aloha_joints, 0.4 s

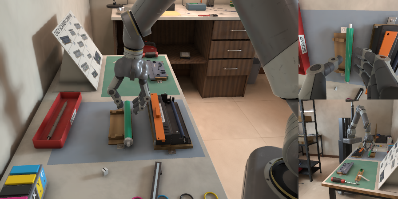R joints 7 29 -25 102 7 58 95, 570 -223 81, 9 5 -99, -88 -46 -10, 32, tips 0 -29 176, 30 26 178, 0 27 178, -30 26 178. Torso joints 682. Camera 219 455 547, 32 -80 -51, -92 -38 2
[0.114, 0.507, -0.431, 1.785, 0.114, 1.015, 1.650, 0.21, 0.000, -0.029, 0.176, 0.030, 0.026, 0.178, 0.000, 0.027, 0.178, -0.030, 0.026, 0.178, 0.682]

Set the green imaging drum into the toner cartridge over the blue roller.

[0.113, 0.518, -0.428, 1.799, 0.134, 0.985, 1.658, 0.21, 0.000, -0.029, 0.176, 0.030, 0.026, 0.177, 0.000, 0.027, 0.178, -0.030, 0.026, 0.178, 0.682]
